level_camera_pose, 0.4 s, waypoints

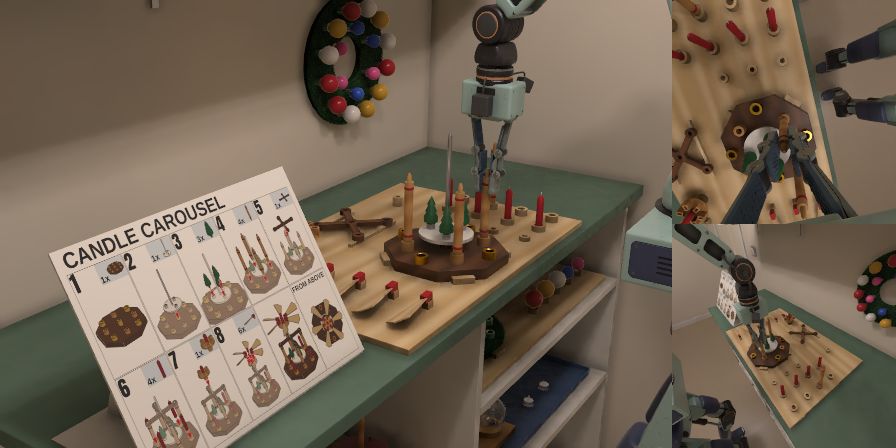R 272 491 1541, -1 100 -1, 81 1 -59, 14. Base. Camera 649, 0 35 94, 100 0 0
R568623635499600499581501441014 B500500500

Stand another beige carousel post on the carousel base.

R568623635499600500581501441030
